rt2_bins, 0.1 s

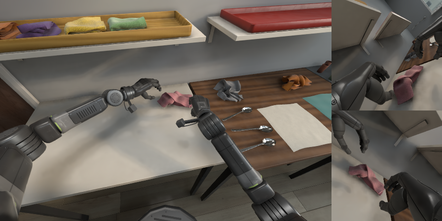R 591 -47 60, 52 11 -85, 83 16 53, 36, tips 15 22 124, 21 72 125, 4 72 125, -12 73 121, -28 75 110. L 639 142 96, 49 -42 -76, -57 51 -64, 36, tips 15 -22 125, 21 -72 126, 4 -73 125, -12 -72 122, -28 -75 109. Base. Head 8 42. Camera 122 13 542, 67 10 -74, 14 -99 -1

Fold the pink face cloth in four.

0 129 129 126 128 127 128 158 128 128 128 128 128 128 128 128 128 128 128 128 128 128 128 130 126 126 127 127 128 160 128 128 128 128 128 128 128 128 128 128 128 128 128 128 128 128 128 128 128 128
